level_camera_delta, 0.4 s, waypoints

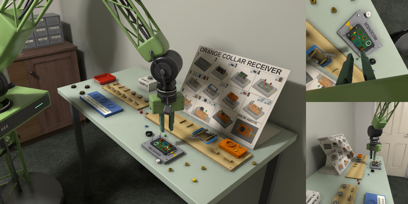R 42 526 794, 0 100 0, -97 0 -24, 21. Camera 1410, -1 46 89, 100 1 0

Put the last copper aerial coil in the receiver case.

R484500551501569501500
